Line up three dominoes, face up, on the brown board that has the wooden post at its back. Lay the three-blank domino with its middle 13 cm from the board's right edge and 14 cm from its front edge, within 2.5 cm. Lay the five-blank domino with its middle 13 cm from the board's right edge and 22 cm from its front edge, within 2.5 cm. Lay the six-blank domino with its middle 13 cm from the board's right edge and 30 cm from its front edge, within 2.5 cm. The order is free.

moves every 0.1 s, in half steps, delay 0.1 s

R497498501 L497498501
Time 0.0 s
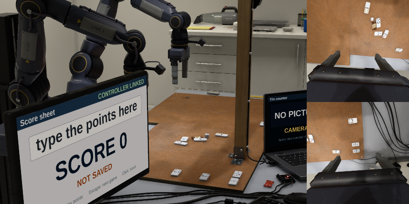C515 R485616634500600500464500407110e413526630 L524613741500600500464500407110e461524777

R496498495 L505504496
R491498485 L517514489498502499460
R486500467 L534528477499502497460
R480500451 L551540466499502497460
R475500440 L562550460499504497460
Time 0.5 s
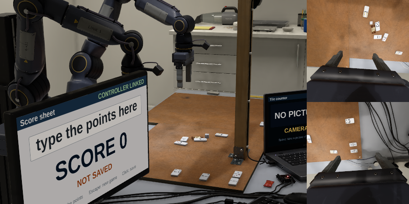C515 R482616627500600500464500407110e410526629 L532618736501600500463500407080e470527773

R474498435 L568554459499504497460
R475498440 L568554459498504496472
R476498449 L569558457498504496500
R484498463 L568558459499504494500
R489498476 L564560461499504494500
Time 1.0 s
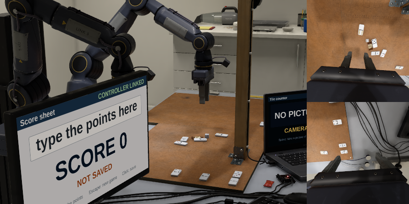C515 R477616613500600500464500407110e406526627 L551634724503600499459500409038e489540761

R492500487 L559564465498504496500
L552570468498504496500
R499498502 L536564478
L519552489498502496500
L509534497
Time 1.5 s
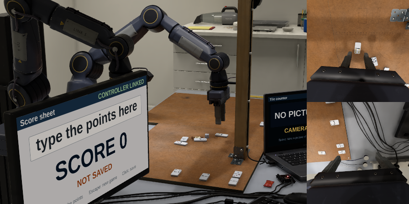C515 R476616611500600500464500407110e406526627 L563653717505600497457500410038e500554753

L502518501
hold
L497500501
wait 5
R497498501
hold
L496498502
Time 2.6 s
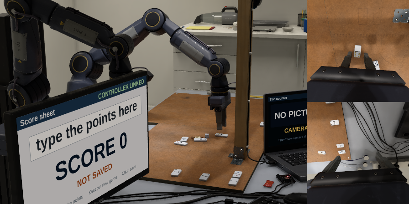C515 R476616611500600500464500407110e406526627 L563654717506600497457500410038e501555753

hold
L499498502
L500500500
L500510500
L499522502501502498500
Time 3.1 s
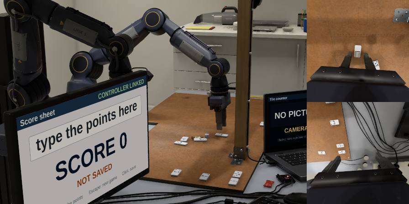C515 R476616611500600500464500407110e406526627 L563655717506600497457500410038e501556753

L499530502
L499530502500500500500
L499522502
L499512502
L497504501
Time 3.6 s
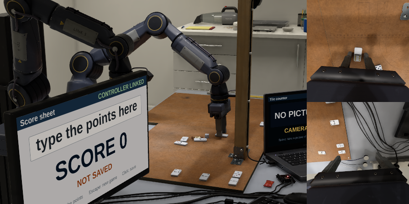C515 R476616611500600500464500407110e406526627 L563662717506600497456500410038e503559752

hold
hold
L500498500500500500476
hold
hold
hold
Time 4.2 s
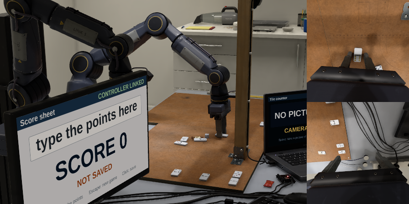C515 R476616611500600500464500407110e406526627 L563662717506600497456500410038e503559752

hold
hold
hold
hold
L499480502
L496462495
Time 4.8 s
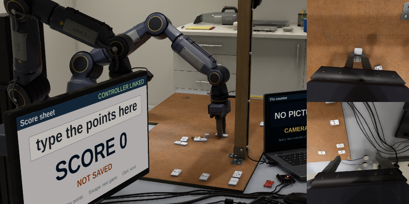C515 R476616611500600500464500407110e406526627 L563661717506600497456500410023e503559752

L486454467
L476456439500498500500
L470468418500496500500
L464480405500496500500
R499498502 L464490402
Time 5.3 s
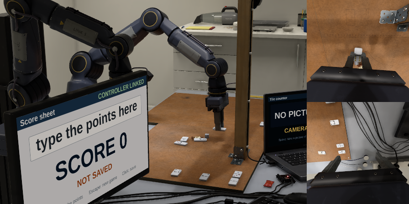C515 R476616611500600500464500407110e406526627 L557651699506600497458500409023e498554743

L464494402500498500500
L464496405498496499500
L466498403
L462500401500498500500
L463502404500496500500
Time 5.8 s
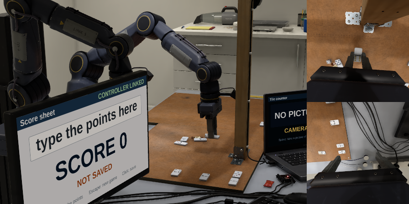C515 R476616611500600500464500407110e406526627 L548651675507600498460500408023e494559725

L464502402
L464504402498498499500
L464512405498498499500
L468518410498496499500
L474532430
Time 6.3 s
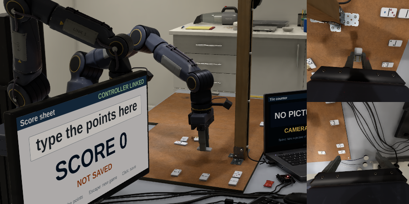C515 R476616611500600500464500407110e405526627 L538654645507600498464500407023e489572707

L484542456
L493538481
L498526496
hold
L498502503
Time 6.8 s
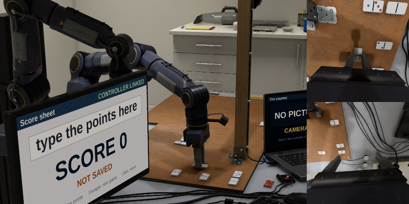C515 R476616611500600500464500407110e406526627 L536662639507600497464500407023e487581701

hold
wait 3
L499498504
hold
hold
hold
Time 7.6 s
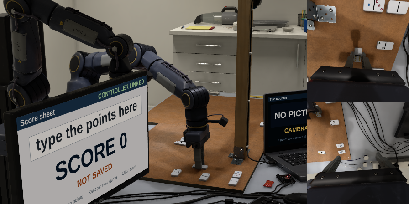C515 R476616611500600500464500407110e406526627 L536662639507600497464500407023e487581701

L501498503500500500511
hold
hold
L498498503
hold
hold
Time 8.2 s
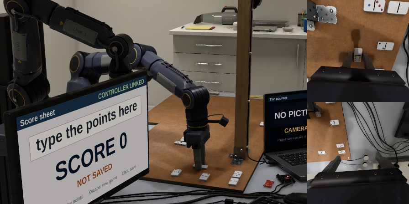C515 R476616611500600500464500407110e406526627 L536662639507600498464500407034e487581702

hold
hold
L499482502
L498464506500504500528
L499454523502516501500
L503456543502530501500
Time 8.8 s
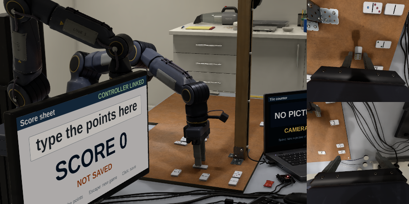C515 R476616611500600500464500407110e406526627 L536656641507600498459501409034e488576704

L504468560501536503500
L503478572501538503500e524446561
L505486575502538501500e523454563
L504490577503536502500
L504494574503536502500
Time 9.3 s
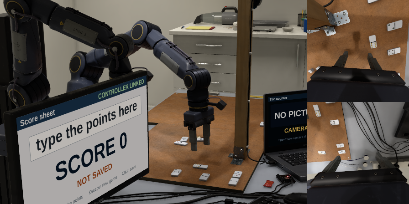C515 R476616611500600500464500407110e405526627 L538651659504600497430501428062e492561719

L505496575502538501500
L505496575502536501500
L506496578502536501500
L504498574503536502500
L505500575503538502500
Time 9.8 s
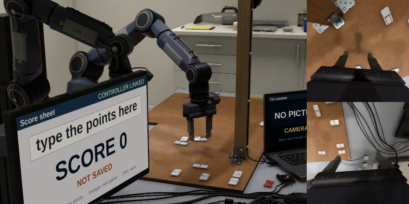C515 R476616611500600500464500407110e406526627 L539650679502600498410501457062e496554735

L505502575502538501500
L505502575502536501500
L504504574503536502500
L504508570503534502500
L503512554502528501500
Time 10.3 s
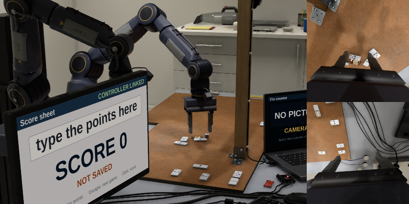C515 R476616611500600500464500407110e406526627 L541652699500600500400500491062e497551750

L501514539502520501500
L501510520500512500500
L500506507500506500500
hold
hold
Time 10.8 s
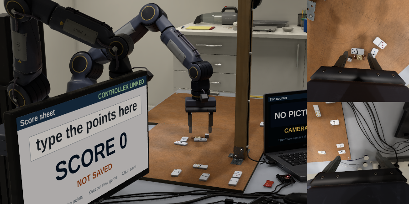C515 R476616611500600500464500407110e406526627 L541654705500600500400500502062e498551753

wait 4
L498498499
hold
L497500501
hold
L499500502
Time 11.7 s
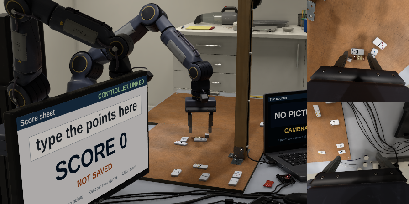C515 R476616611500600500464500407110e406526627 L541655704500600500400500502062e498551753

L499510502
L499520502
L499528502
L500530500
L499524502
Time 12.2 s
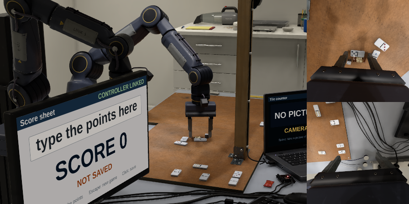C515 R476616611500600500464500407110e406526627 L541660704500600500400500502062e500554751

L499514502
L497506501
hold
hold
L499498502500500500476
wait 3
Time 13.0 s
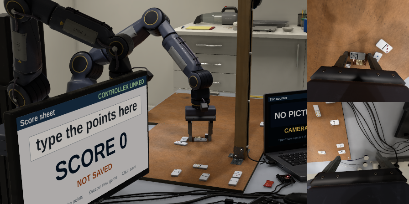C515 R476616611500600500464500407110e405526627 L541663704500600500400500502062e501555751

hold
hold
hold
hold
L498480499
L496460495500502500500
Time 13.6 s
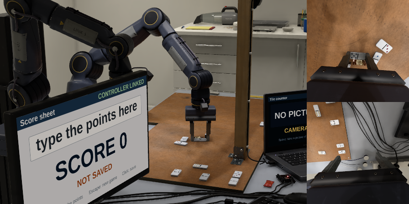C515 R476616611500600500464500407110e406526627 L541662704500600500400500502047e500555751

L484450466500508500500
L471454435500514500500
L462468413500516500500
L457482402500516500500
L458492400500514500500
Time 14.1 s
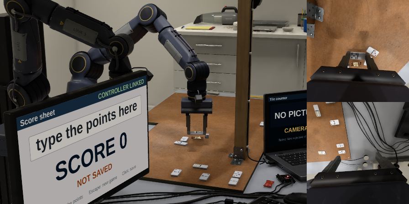C515 R476616611500600500464500407110e406526627 L534651686500600501401500514047e497552742

L456496399498514499500
L456500399497516501500
L456502399497516501500
L457510402498516499500
L459518406500516500500
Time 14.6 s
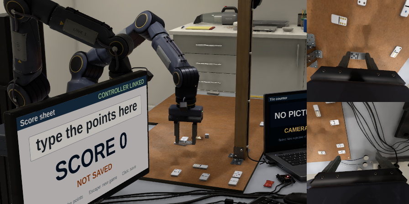C515 R476616611500600500464500407110e405526627 L523652661500600500404500526047e493559723

L467532426500514500500
L476544449498510499500
L488540478498506499500e504536479
L496528495
L501514503
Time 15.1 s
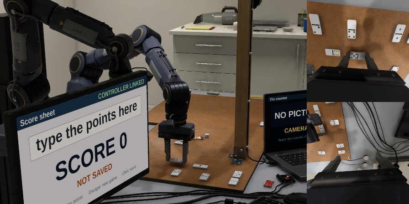C515 R476616611500600500464500407110e406526627 L517661646500600500407500536047e492570712

hold
hold
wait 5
L501498503500500500511
hold
hold
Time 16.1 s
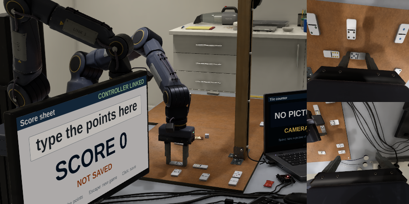C515 R476616611500600500464500407110e406526627 L517662646500600500407500536047e492570712

hold
hold
hold
hold
hold
L498478503
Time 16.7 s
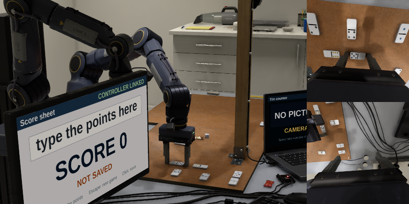C515 R476616611500600500464500407110e406526627 L517662646500600500407500536058e492570712

L499460509500500500504
L503448535500504500500
L505450568500508500500
L509462595498510499500
L512480606500510500500
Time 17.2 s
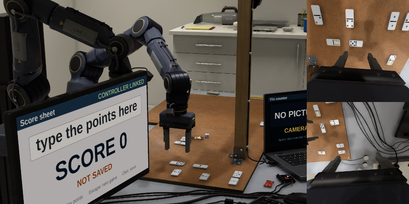C515 R476616611500600500464500407110e406526627 L519651662500600499409501541062e493557724

L515492613502510501500
L511498610500508500500
L511502610500508500500
L511504600500510500500
L508510579500508500500
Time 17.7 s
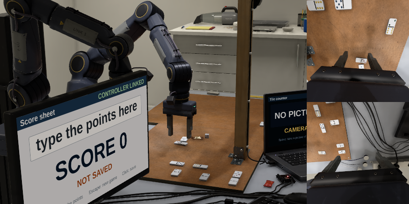C515 R476616611500600500464500407110e406526627 L522651690500600499413501549062e494548747

L505516558502504501500
L502516533502502501500
L500510512500502500500
hold
L499500502
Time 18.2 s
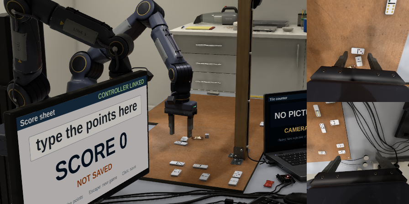C515 R476616611500600500464500407110e406526627 L523654696500600500414500551062e495547752

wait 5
L498498499
hold
L497500501
hold
hold
L499510502
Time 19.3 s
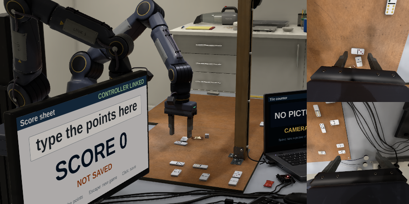C515 R476616611500600500464500407110e406526627 L523655696500600500414500551062e495547751

L499520502
L499528502
L499530502
L499524502
L500514500
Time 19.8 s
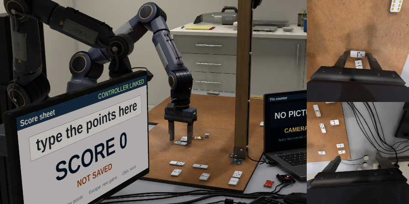C515 R476616611500600500464500407110e406526627 L523662696500600500414500551062e497551749

hold
L499500502
L499500502500500500476
hold
hold
L497498501
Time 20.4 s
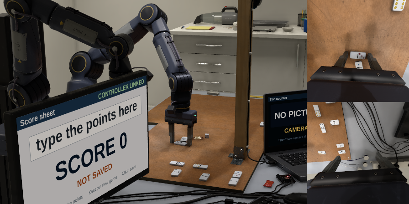C515 R476616611500600500464500407110e406526627 L523663696500600500414500551056e498552749

hold
hold
hold
hold
L499480502
L495460497500498500500
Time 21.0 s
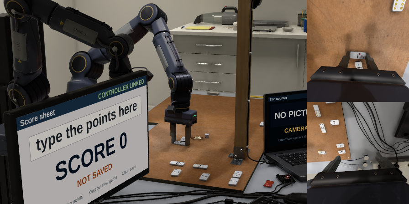C515 R476616611500600500464500407110e406526627 L523660696500600500414500551047e497551749

L481450471500496500500
L466452442500492500500
L455466423500490500500
L448482411500490500500
L445494406500492500500
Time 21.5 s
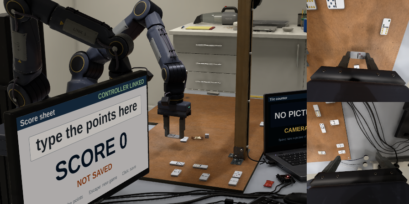C515 R476616611500600500464500407110e406526627 L514651679500600500410500544047e492547740

L445500406500492500500e487520429
L446508412498490499500e487526429
L447518413498490499500
L460534433498492499500
L474548459500494500500
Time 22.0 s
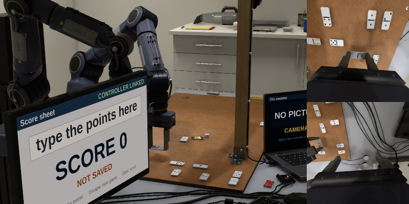C515 R476616611500600500464500407110e406526627 L499657655500600501407500536047e488554720

L488542482
L496528495
L501512503
hold
hold
